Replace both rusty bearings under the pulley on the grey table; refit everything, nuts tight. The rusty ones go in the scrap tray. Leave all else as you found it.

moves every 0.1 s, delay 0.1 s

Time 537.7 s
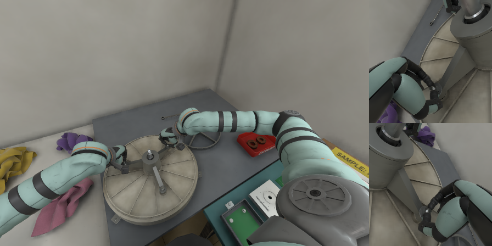C543 R488623347501600500417500555003t515528590i516549592m506537556e582571327 L448623325500600500494500400003t515473591i515452592m506463556e397587248 E470538

R500499498500535501500 L501499499501535500500
R500499498501534500500m500501498 L500499499500534500500
R500499498501532500500 L500499499500532500500m500499499
R500499498500530500500 L500499499501530500500
R500498498500529500500 L500499499501528500500
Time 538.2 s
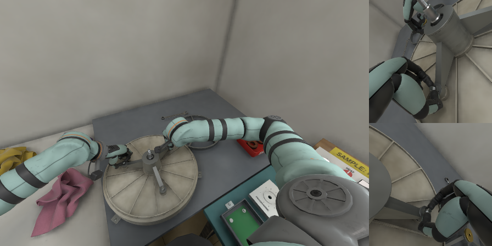C543 R489623347500600500466500594003t515528590i516549592m506538553e573577329 L448623325500600500435500424003t515473591i515452592m506463553e392582247 E470538

R499498498501527500500 L500499499500526500500
R499498498501524500500 L500499499500524500500
R499498499500521500500 L500499498500522500500
R499498499500518500500 L500499498500518500500
R499498499501514500500t501516491i503484489 L500499498500514500500t502484491i504516489
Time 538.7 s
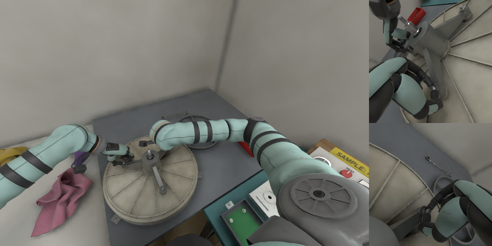C543 R489623347500600500511500599003t515527591i516548592m506538553e561580330 L449623325501600500408500461003t515473591i515452592m506462553e396580251 E470538

R499498499501508500500t501506497i501494497 L500499498500508500500t500494498i501506497
Rt500499500i500501500 Lt500501500i500499500
hold
Rt501498500i500503500 Lt500502500i500498500
Rt501497500i500503500 Lt500503500i500498500
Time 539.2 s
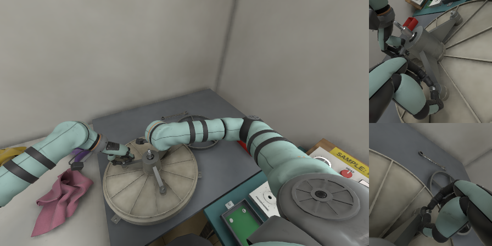C543 R489623347500600501521499598005t515527590i516549592m506538553e558580331 L449623325501600500405501470005t515474591i515451593m506462553e398580254 E470538

Rt500494500i499507500m500500501 Lt499506500i499493499m500500501
R500499498t499496500m500499505 Lt499503500i499492499m500501505
Ri499503499m500498506 Lt499501500i499493499m500500505
R500499499500499500500m500499506 L500498499501499500500m500500505
R500499499500493500500m500500505 L500498499501492500500t500499500i500498500m500500505
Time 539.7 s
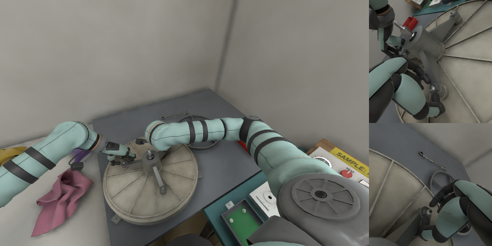C543 R489623347500600500521499598012t514522590i515556592m506536558e558580331 L449623325501600500405501470013t515478591i514443591m506463558e398580254 E470538

R500498499500485500500 L500499499500483501500
R500498499500477500500 L500499499500475500500i500502500
R500499499500471500500t500501500 L500499498500468500500e490503487
R500499498500465500500 L500499498500460500500
R500498499500459500500 L500498498500454500500
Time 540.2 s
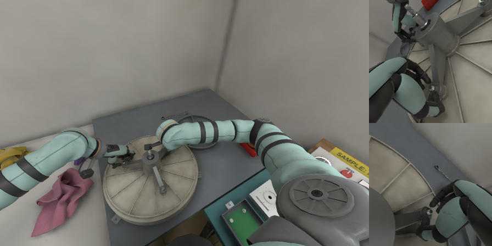C543 R488623347500600500481500598012t514522590i514556591m506537562e566581329 L448623325500600500428500431012t515477591i514443591m506463562e394581249 E470538

R500498499500457500500 L500498498500452500500e502507498
R500499500500458501500 L500499499500452500500
R500499500499464501500 L499499500501458500500
R500498500499470500500 L499498500501465500500
R499498500500476500500 L499498499500473500500
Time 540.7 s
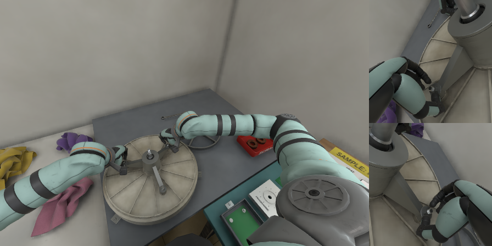C543 R488623347500600500419500559011t514523590i514556591m506537562e580574327 L448623325500600501504500400011t515477591i514444591m506463562e395584248 E470538

R499498499500483501500t500502500i500498500 L499499498500481501500t500498500i500502501
R500498498500491500500t500505500i500495500 L500499498500489501500t500496500i501504501
R500499498 Li501505500
Ri500495500 Lt500497500i501506500
Ri500495500 Li500505500
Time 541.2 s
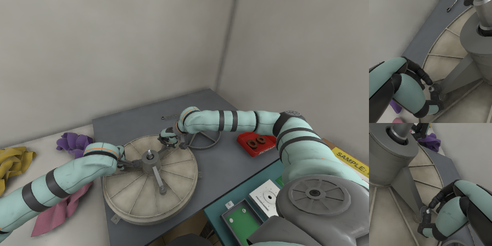C543 R488623347500600501409500540005t514526590i515552591m506537562e582571327 L448623325500600500528501404006t515474591i515448592m506463562e399586251 E470538

Rt500497500i500499500 L499499499t499503500i500505500
Rt501505497i501493496m500500499 Lt500502499i500501499
Rt502514492i503487491m500500497 Lt501493496i502508495m500500499
Rt503519489i504483487 Lt502484492i503514490m500500497
Ri504483488m500500497 Lt502480489i504518487
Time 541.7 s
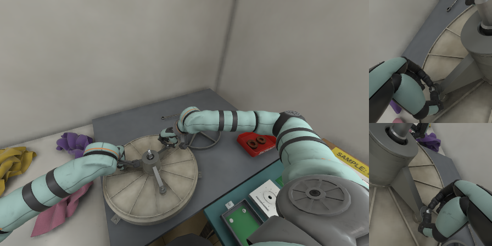C543 R488623347500600500409500541004t514527590i515549591m506537560e582571327 L448623325499600500528500404004t515474590i516451592m506463561e399586251 E470538

Rt503518490i504482489m500500497 Lt502485492i503515490m500500497
Rt503514493i503486492 Lt501489495i502512493m500500497
R500498498500502500500m500500497 L500498499500502500500t501490495i502511493
R500499498500513500500t504517490i504484489 L500499499500514500500t502488494i503513492m500500497
R500499498500525500500t504518489i504482488m500500498 L500499499500525500500t501489494i502512492
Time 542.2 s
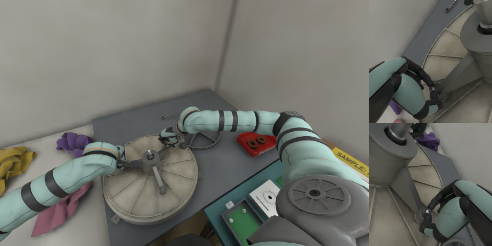C543 R488623347500600500410500544003t513528590i515549591m506537556e582571327 L448623325499600500524500403004t515473590i516451592m506463557e399586251 E470538

R500499498500530500500t504519488i504482487m500500498 L500499499500529500500t501488494i502513492m500500498
R500499498500530500500m500501498 L500498499500530499500t501487493i503514490m500500498
R500499498501529500500 L500498499500528499500t501485492i504516489
R500499498501527500500 L500499499501527500500t500483490i504517487m500499498
R500498498500525500500 L500499499501525500500t499482489i504518486
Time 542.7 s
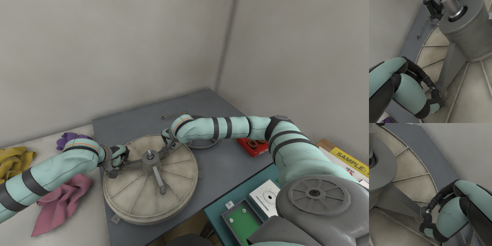C543 R489623347500600500446500584003t513528590i516549592m506538553e577576328 L448623325500600500470500405003t518473590i515452592m506463554e393582247 E470538

R500498498500524500500 L500499499500523500500
R500499498501522500500 L500499499500522500500
R500499498501519500500 L500499499500520500500
R500498498500516500500 L500499499500516500500
R500498498500512500500t504515492i502485491 L500499499500512500500t498486492i503515490
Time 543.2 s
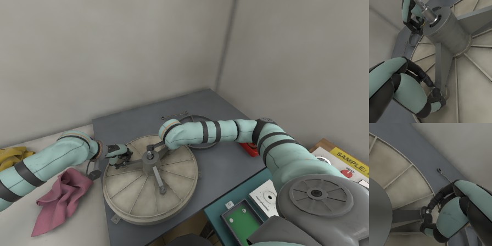C543 R489623347500600501484500599003t512528590i516549592m506538553e568580329 L448623325500600500435500424004t520473590i515452592m506462552e392579247 E470538

R500499498500507500500t502505497i501494497 L499499499500507500500t498495497i501505497
Rt501499500i499500500 L499499498500502500500t499501500i500499500
Rt500498500i499501500 Lt499502500i500498500
Rt500497501i499502500 Lt499503500i499497500
Rt500496500i500503499 Lt500503500
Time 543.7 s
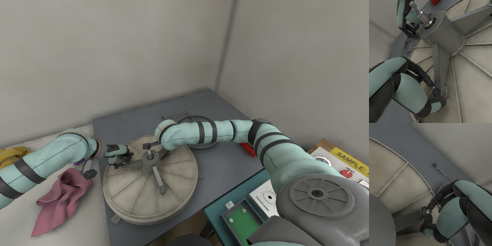C543 R489623347500600500493500600004t512527590i516550592m506538553e565581329 L448623325500600500428500430005t520474590i516451592m506462552e392579248 E470538

Rt500495500i499506500m500500501 Lt499505500i499494500m500500502
Rt501497500m500499505 L501499499t497502500m500501505
Rm500498506 Lt496501500
Rt502500500m500499506 Lt496499500m500500505
Rm500500505 Lm499500505
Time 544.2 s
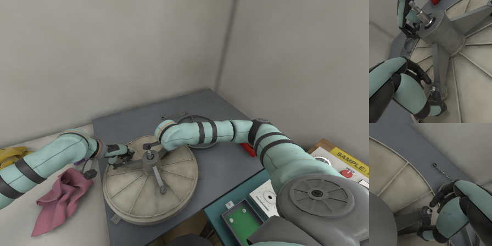C543 R489623347500600500493500600011t513523590i515556592m506536558e565581329 L448623325500600500428500430012t517478590i514444592m506463557e392579248 E470538

R500498499500496500500
R500498499500488500500e509494500 Lt499500500m500501503
R500498499500479500500 Lm500500501
R500498499500472500500 Lm500500501
R500499499500464500500
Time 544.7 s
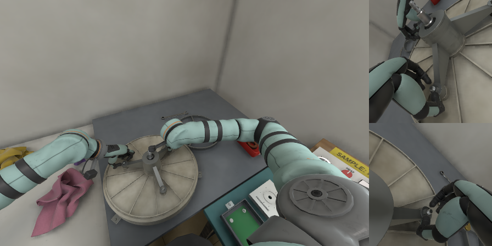C543 R489623347501600500470500595011t514523590i515556592m506536562e570579329 L449623325500600500428500430011t515477590i514444592m505463562e392579248 E470538

R500499499500457500500
R500498500500453501500
R499498500499453501500
R499498500499457501500
R499497500500463501500
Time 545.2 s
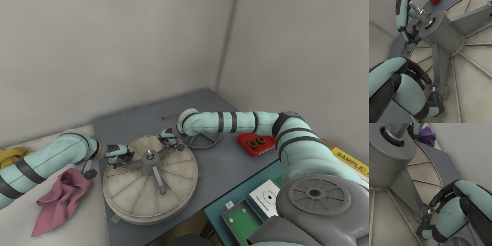C543 R488623347501600500409500541011t514523590i514556592m506536562e581571327 L448623325500600500428500430011t515477590i514444592m505463562e392579248 E470538

R499498499500470501500
R499498499500477500500
R500498499500485500500t500505500i500495500
hold
Ri500495500
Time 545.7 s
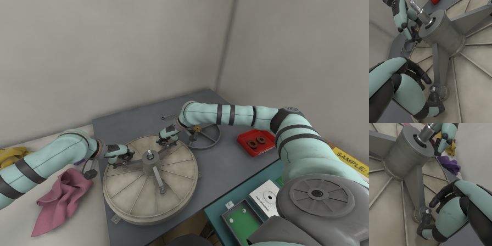C543 R488623347499600500400499499008t514525590i515554592m506536562e581569328 L448623325500600500428500430011t515477590i514444592m505463562e392579248 E470538

Ri501495500
Rt500497500i501495500
Rt501500499i501496498
Rt501501498m500500499
Rt501504499i501496498m500500498
hold
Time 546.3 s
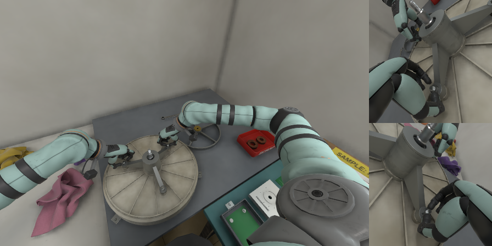C543 R488623347499600500400499499004t515526590i516549592m506537561e581569328 L449623325500600500428500430011t515477590i514444592m505463562e392579248 E470538

Rt500504499i500495498
Rm500500499
Rt500505498i501494496
R500499499500507500500t500506498i501492496m500500499
R501499499500520500500
R501499499500528500500t501507497i502491496m500500499
R501499499500530500500
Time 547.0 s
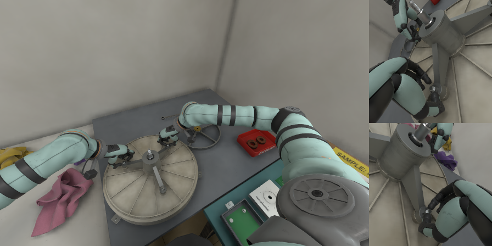C543 R488623347500600500401500513003t514527590i515549592m506537559e581568328 L448623325500600500428500430011t515477590i514444592m505463562e392579248 E470538

R501500498500529500500t502508496i502491495m500500499
R501500498500528500500
R501500498501526500500t503509496i501490494m500500499
R501500498501525500500
R501500499500523500500t504511495i501489493m500500499
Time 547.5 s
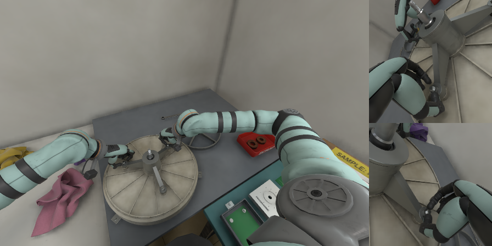C543 R488623347500600500421500562003t512527590i517548592m506537558e581570328 L449623325500600500428500430011t515477590i514444592m505463562e392579248 E470538

R501500499500521500500
R501500499500518500500t505512494i501487492m500500499
R501500498500514500500
R501500498500510500500t503507497i501493496
Rt499500500i499499500
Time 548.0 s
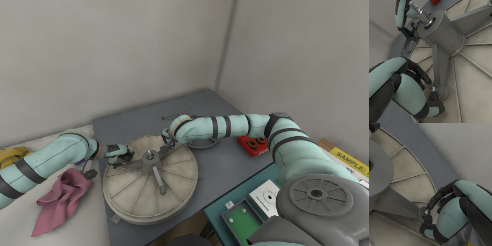C543 R488623348500600500448500585003t512527590i517549592m506537557e576574329 L448623325500600500428500430011t515477590i514444592m505463562e392579248 E470538

Rt500499500i499501500m500500501
R500500498t500498500i499502500
Rt500497500i499503500
Rt500497500i499503500
Rt501497500i499506500m500500502
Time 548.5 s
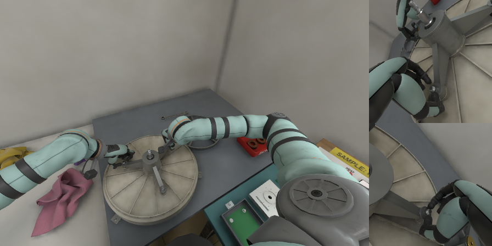C543 R489623347500600500452500587006t512525590i516551592m506537557e575575329 L448623325500600500428500430011t515477590i514444592m505463562e392579248 E470538

Rt502499501m500500503
Rm499500504
R500493499i500501500 L500493499
R500484499t501500500 L500483499
R500477499m500500501 L498476499
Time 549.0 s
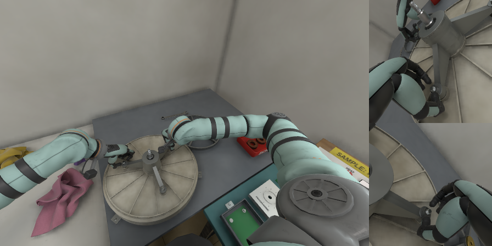C543 R489622347500600500452500587011t513523591i515556592m505536561e575574329 L448622325500600500428500430011t515477590i514444592m505463562e392579248 E470538

R500473499 L495473499
R503474502 L485476500500497500500
R508476507500499500500 L472482503500494500500
R515480515500498500500 L459487505500492500500
R523485525500497500500 L448490506500490500500
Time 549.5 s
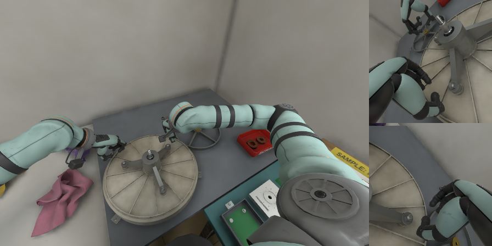C543 R490610349500600500451500587011t514522591i515556592m505536562e577566330 L441611326500600500432500427011t515477590i514444592m505463562e388571247 E470538

R530487532500497500500 L447492505500489500500
R535488536500497500500 L451492505500490500500
R537488538500496500500 L460493504500492500500
R537489539501496500500 L470495503500494501500
R534489536501496500500 L481497501500496501500
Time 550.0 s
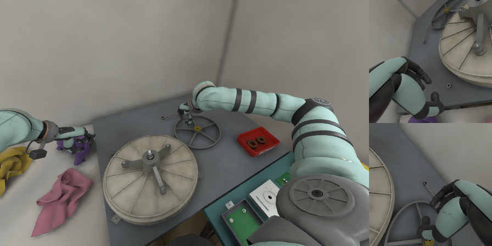C543 R507603367500600500445500584011t514522591i515556592m505536562e591557324 L415606330501600500446500416011t515477590i514444592m505463562e383567241 E470538

R530490531500497499500 L492498500
R524492525500497499500
R519493519 L500498499
R512495511501499500500
hold
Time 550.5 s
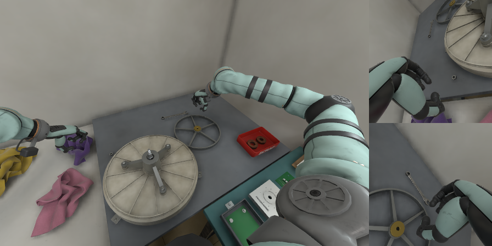C543 R522599384500600500441500580011t514522591i515556592m505536562e596553321 L410606331500600500449500414011t515477590i514444592m505463562e382567240 E470538

hold
hold
hold
hold
Rt501498503i499503504m500500503
Rt501490510i500513511m499504519
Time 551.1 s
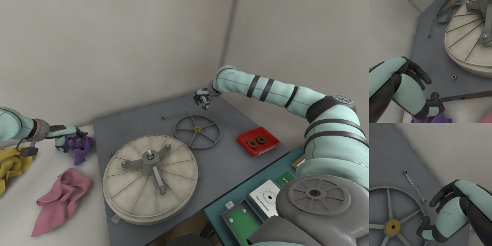C543 R524598385500600501440500580011t514522591i515556592m505536562e596553321 L410606331500600500449500414011t515477590i514444592m505463562e382567240 E470538

Rt500479514i502525513m499524537
Rt498472509i504526507m500544537
Rt499478503i504517501m501544522
Rt499488499i504508499m501532506
Rt499495498m501516500
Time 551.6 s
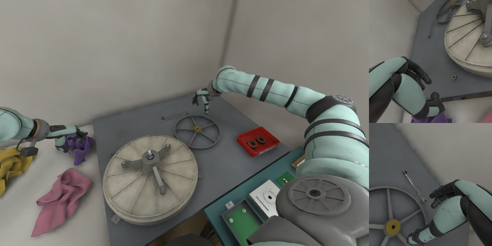C543 R523598385500600501440500580073t513495605i517587605m505574605e596553321 L410606331500600500449500414011t515477590i514444592m505463562e382567240 E470538

hold
hold
R500497499t500499500 L500498498
Re499504502 Le499504501
Re499506502 L500498499e498506502
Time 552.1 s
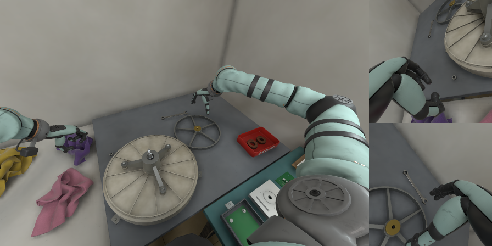C543 R523598385500600501440500580081t513490603i520589604m505590605e596553321 L410606331500600500449500414011t515477590i514444592m505463562e382567240 E470538

R500498498e499507502 L500497499e496507503
Re500507502 Le495507503
R500497499e499509503 Le495509503
Re499510503 Le494509503
Re499511503 Le494510504
